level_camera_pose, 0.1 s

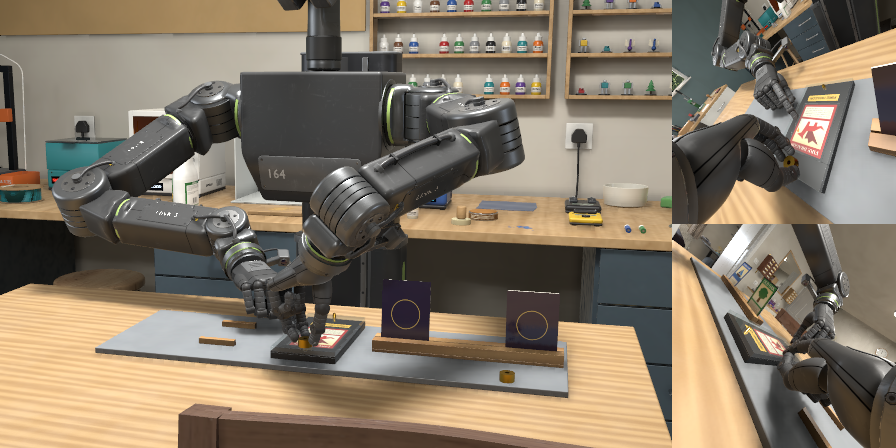R -80 349 1117, 20 89 -41, 38 -45 -81, 0, tips 28 65 79, 24 92 102, 4 34 54, -8 32 50, -19 31 46. L -37 314 1002, 0 100 0, 65 0 -76, 13, tips 14 -26 104, 21 -51 105, 5 -53 104, -8 -35 47, -19 -34 43. Base. Camera 354, 0 17 99, 100 0 0
R480587529520589459538455419000t500500500i500500500m500500500r500500500l500500500 L491579500500600500565500424013t500500500i500500500m500500500r500500500l500500500 B500500500

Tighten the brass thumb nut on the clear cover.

R480589529519590461538457418000t500501500i499486504r500500501 L491579500501600501565500424020t500504500i500494500m500495500r500500501l500500501
